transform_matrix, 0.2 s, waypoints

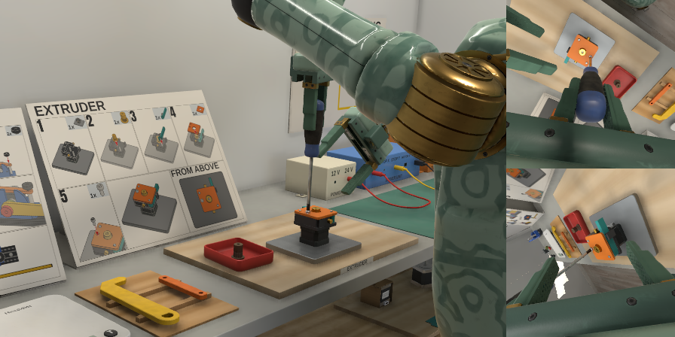R 501 -143 148, 15 75 -65, -27 -60 -75, 90. L 484 -48 252, 1 0 -100, -29 96 0, 29. Base. Camera -304 951 450, 66 -71 -22, -73 -69 4
right matrix: 0.951 -0.269 0.154 0.501 -0.290 -0.598 0.747 -0.143 -0.109 -0.755 -0.647 0.148; gripper: 0.090
left matrix: -0.958 -0.288 0.009 0.484 -0.288 0.958 -0.001 -0.048 -0.008 -0.004 -1.000 0.252; gripper: 0.029
base: 0.000 0.000 0.000

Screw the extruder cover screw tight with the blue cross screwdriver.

right matrix: 0.950 -0.269 0.156 0.501 -0.293 -0.600 0.745 -0.143 -0.107 -0.753 -0.649 0.148
left matrix: -0.597 -0.803 0.003 0.483 -0.803 0.597 -0.001 -0.048 -0.001 -0.003 -1.000 0.261; gripper: 0.000
base: 0.000 0.001 -0.001
